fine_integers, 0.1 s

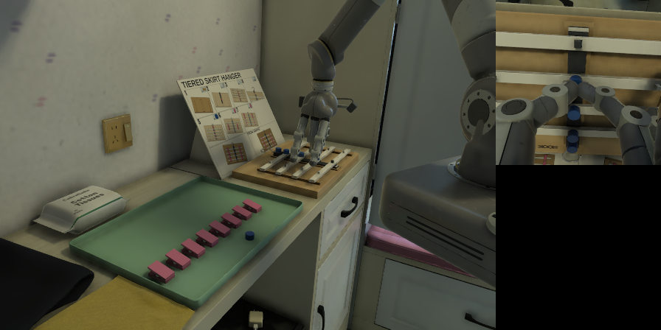R 603 -97 71, 0 -1 -100, -48 88 -1, 0, tips 0 -11 175, 30 107 171, 0 8 178, -30 101 174. Base. Camera -228 649 418, 80 -49 -34, -51 -86 2
60314,-9726,7105,-7761,30436,-129,0,0,-1150,17531,3034,10722,17080,0,831,17799,-3034,10064,17399,0,0,0

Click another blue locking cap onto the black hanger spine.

60235,-9675,7593,-7745,30449,-138,1472,0,-2150,17531,3034,12317,15850,0,1931,17799,-3034,11914,16227,-3,2,-3
